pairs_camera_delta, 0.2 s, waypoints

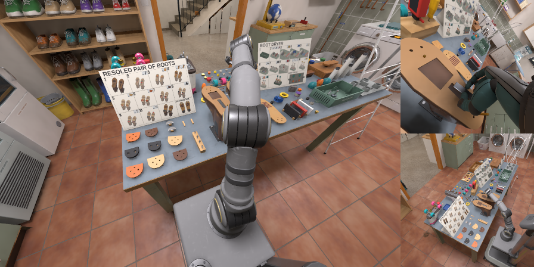R 218 -186 613, -5 68 73, 93 -24 28, 4, tips 15 27 91, 16 49 92, 5 38 54. Base. Head -22 50. Camera 552, 0 -64 -77

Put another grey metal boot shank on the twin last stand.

position x=+2 y=+2 z=+2 rotation rx=+0.1 ry=+0.1 rz=-0.1 grip=-4 thumb thumb_x=+1 thumb_y=+4 thumb_z=-1 index index_x=+0 index_y=-4 index_z=-2 middle middle_x=+0 middle_y=+0 middle_z=+0 | base forward=+0 left=+0 turn_left=+0.0 | head pan=+0.0 tilt=-0.1
